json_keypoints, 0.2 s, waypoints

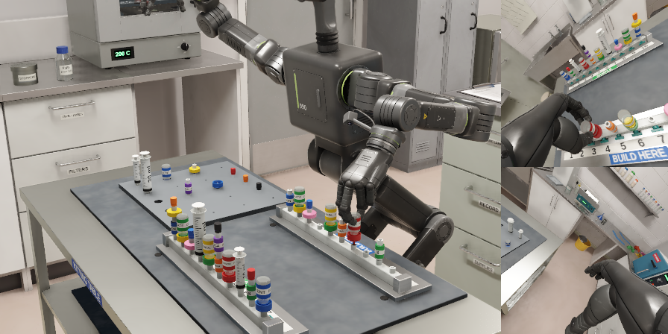R 369 -394 1273, 0 0 -100, 100 0 0, 96, tips 15 -12 123, 21 106 124, 4 106 125, -13 107 122, -28 104 102. L 427 632 969, 3 0 -100, -97 -25 -3, 15, tips 14 -31 124, 24 -60 126, 6 -61 125, -10 -43 56, -22 -42 51. Base. Camera 1241 1654 1534, -46 -82 -33, -87 50 -2
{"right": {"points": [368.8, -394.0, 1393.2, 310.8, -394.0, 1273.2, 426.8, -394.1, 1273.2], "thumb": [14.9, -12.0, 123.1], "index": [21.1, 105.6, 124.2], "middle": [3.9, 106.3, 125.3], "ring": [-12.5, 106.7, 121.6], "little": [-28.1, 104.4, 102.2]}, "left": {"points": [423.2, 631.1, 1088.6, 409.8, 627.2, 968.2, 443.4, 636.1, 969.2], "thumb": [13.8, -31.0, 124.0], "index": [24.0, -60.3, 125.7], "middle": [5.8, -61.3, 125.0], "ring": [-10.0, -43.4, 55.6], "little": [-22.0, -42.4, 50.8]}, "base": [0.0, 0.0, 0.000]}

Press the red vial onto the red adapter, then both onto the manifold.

{"right": {"points": [368.5, -394.5, 1393.1, 310.6, -394.5, 1273.1, 426.6, -394.5, 1273.1]}, "left": {"points": [422.6, 632.6, 1078.4, 415.6, 630.2, 958.2, 435.5, 635.4, 958.7], "thumb": [15.9, -49.5, 117.9], "index": [22.1, -49.6, 121.6], "middle": [5.6, -52.3, 121.1], "ring": [-10.4, -43.0, 55.6], "little": [-21.7, -42.3, 50.8]}}
